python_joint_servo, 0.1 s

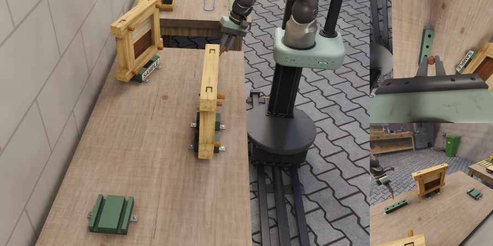R joints 40 10 -1 118 -15 34 -52, 380 -337 188, 14 -32 -94, 36 -87 35, 17. Torso joints 413. Base. Camera 1828 -258 1006, -75 -12 -65, -17 99 0
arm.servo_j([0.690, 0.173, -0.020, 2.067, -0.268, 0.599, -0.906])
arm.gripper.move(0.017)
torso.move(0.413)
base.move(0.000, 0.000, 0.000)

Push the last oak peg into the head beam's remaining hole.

arm.servo_j([0.553, 0.184, -0.039, 2.048, -0.515, 0.633, -0.710])
arm.gripper.move(0.000)
